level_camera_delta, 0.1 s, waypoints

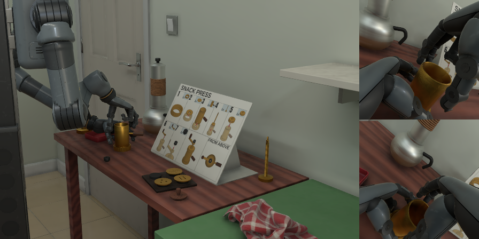R -230 520 1793, 1 100 -1, 82 0 57, 79, tips 17 -1 124, 28 94 125, 6 95 125, -13 41 66. L -232 574 1795, 54 47 -70, -79 1 -61, 90, tips 17 6 124, 28 -100 125, 6 -100 125, -13 -41 66. Base. Camera 616, 0 27 96, 100 0 0

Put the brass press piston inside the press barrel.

R500484500500500500502t500499500i500501500m500500500r500500499 L500500501499500500500t500500500i500500500m500500500r500500500 B500500500
